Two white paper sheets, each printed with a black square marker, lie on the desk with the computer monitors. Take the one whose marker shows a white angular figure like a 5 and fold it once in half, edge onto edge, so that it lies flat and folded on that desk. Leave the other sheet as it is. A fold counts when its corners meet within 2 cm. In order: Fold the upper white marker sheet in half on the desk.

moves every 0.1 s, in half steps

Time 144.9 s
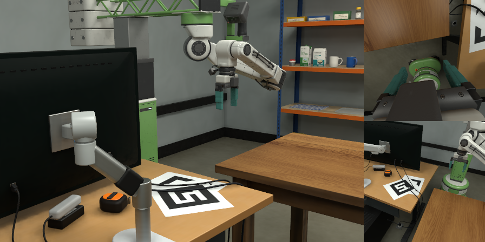C511 R543570670500600500436500423094e600546719

hold
R498502496
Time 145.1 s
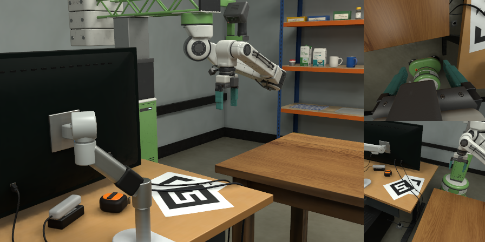C511 R543570670500600500436500423094e600546719

R490512486496502504500
R475528467488504512500
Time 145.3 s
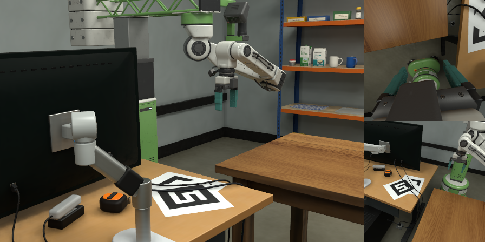C511 R542572668497600498436497423094e600547719

R460544445481504519500e476550505
R444556424475506523500e468562503
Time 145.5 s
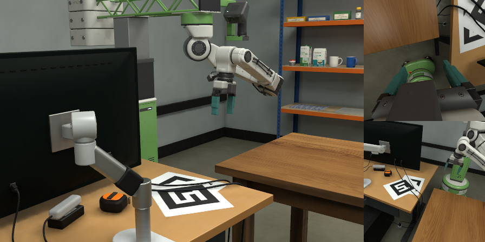C511 R537578661489599490435486425094e597552719

R433564410467510523500e458574503
R423566402459512523500e444582504
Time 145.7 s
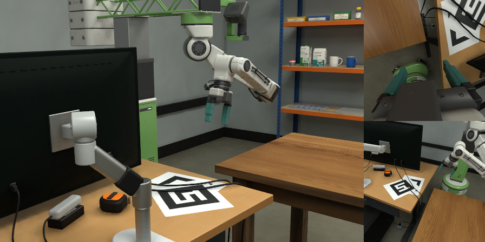C511 R529585652480596479434471431094e593560719

R419562398457512521500e438586506
R417554399455512517500e432582502
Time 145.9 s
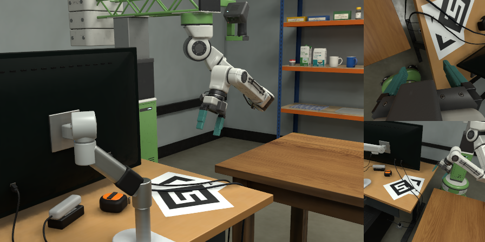C511 R520591641472590466434456439094e587569720

R419544410456512511500e432572502
R424532424460510507500e436562502
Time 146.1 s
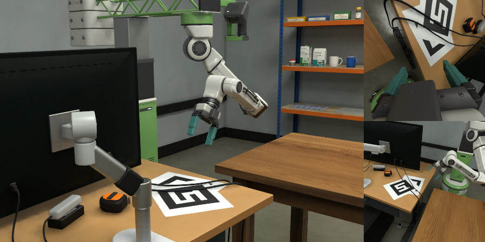C511 R511596632467582454433445450094e580577720

R436520440466510505500e446548500
R451512457474508501500e460534501
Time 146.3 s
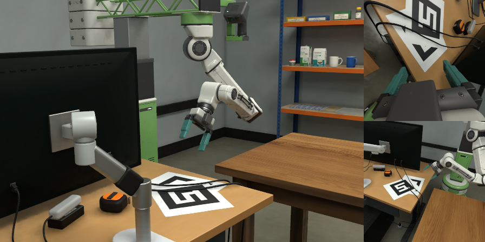C511 R505598626464576446433439458094e574582719

R471504475484504502500
hold
